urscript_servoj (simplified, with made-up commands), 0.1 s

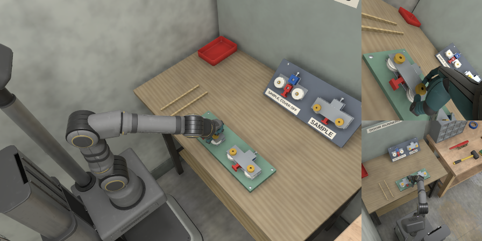R joints 19 -5 -8 118 33 43 -59, 432 -113 41, -2 0 -100, 98 20 -2, 16, tips 14 19 90, 14 59 92, 6 36 61. Torso joints 387. Base. Camera 102 -608 891, 25 59 -77, 80 -57 -17
servoj([0.3377, -0.0812, -0.1482, 2.0571, 0.5740, 0.7439, -1.0373])
rq_move(204)
set_thumb([0.014, 0.019, 0.090])
set_index([0.014, 0.059, 0.092])
set_middle([0.006, 0.036, 0.061])
set_torso([0.387])
set_base([0.000, 0.000, 0.0000])

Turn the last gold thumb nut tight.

servoj([0.3672, 0.1506, -0.2159, 1.7981, 0.7253, 1.2020, -1.7026])
set_middle([0.006, 0.037, 0.062])
